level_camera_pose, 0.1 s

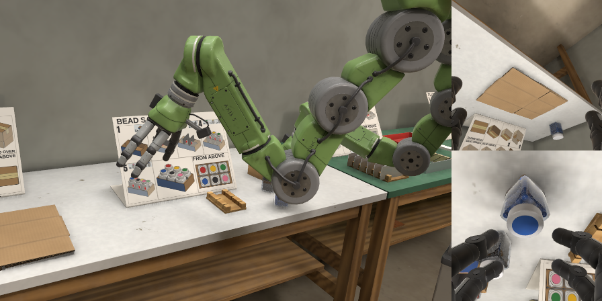R 222 485 1307, -27 92 28, -72 0 -69, 53, tips 19 -35 146, 18 34 146, -18 35 146, -18 -34 146. L -152 292 831, -46 89 6, -27 -8 -96, 126, tips 18 74 147, 18 -74 147, -18 -74 147, -18 74 147. Base. Camera 594, 2 30 95, 100 -7 0
R555621577473592528428500431053t500500500i500500500m500500500r500500500 L462573458454589506473492404126t500500500i500500500m500500500r500500500 B500500500

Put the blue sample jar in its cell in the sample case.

R555625577473592528428500431052t500500501i500502501m500501501r500499501
